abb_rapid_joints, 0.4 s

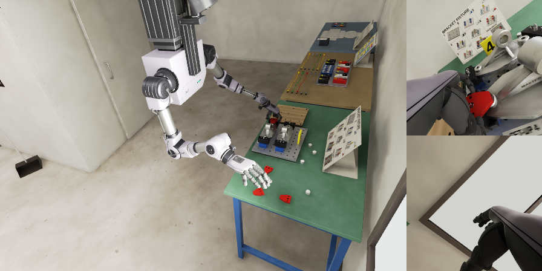R joints 0 0 120 -14 -52 5, 535 -313 405, 51 -19 -84, 85 -7 53, 96, tips 15 -12 123, 26 105 124, 5 106 125, -16 106 122, -40 102 103. L joints -8 40 61 63 -24 -25, 347 612 73, 1 1 -100, -99 -15 -1, 32, tips 16 -14 111, 24 -78 113, 5 -45 63, -12 -43 56, -28 -40 51. Torso joints 768. Base. Camera 757 -930 1152, -47 65 -60, 86 49 -13
T_ROB_R: MoveAbsJ [0.0,0.0,120.1,-14.2,-52.0,5.4], vmax, fine, tool0;
T_ROB_R: g_MoveTo 96.0;
T_ROB_R: Set_thumb [15.0,-12.1,123.1];
T_ROB_R: Set_index [25.9,105.4,124.4];
T_ROB_R: Set_middle [5.0,106.3,125.3];
T_ROB_R: Set_ring [-16.1,106.2,121.7];
T_ROB_R: Set_little [-39.7,102.0,103.2];
T_ROB_L: MoveAbsJ [-7.8,39.6,61.0,62.9,-24.4,-25.0], vmax, fine, tool0;
T_ROB_L: g_MoveTo 32.1;
T_ROB_L: Set_thumb [16.2,-14.3,111.3];
T_ROB_L: Set_index [23.7,-78.0,112.8];
T_ROB_L: Set_middle [5.0,-44.7,62.7];
T_ROB_L: Set_ring [-11.8,-42.9,56.0];
T_ROB_L: Set_little [-27.8,-40.3,51.1];
Set_torso [767.5];
Set_base [0.0,0.0,0.0];

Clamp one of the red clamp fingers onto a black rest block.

T_ROB_R: MoveAbsJ [0.0,-0.1,120.1,-14.2,-52.0,5.3], vmax, fine, tool0;
T_ROB_L: MoveAbsJ [-13.3,42.7,69.5,57.3,-25.1,-14.4], vmax, fine, tool0;
T_ROB_L: g_MoveTo 36.7;
T_ROB_L: Set_thumb [16.1,-11.1,118.3];
T_ROB_L: Set_index [23.7,-81.2,119.0];
T_ROB_L: Set_middle [5.0,-44.7,62.6];
T_ROB_L: Set_ring [-11.7,-43.0,56.0];
T_ROB_L: Set_little [-27.6,-40.4,51.1];
Set_base [-0.1,0.0,0.0];
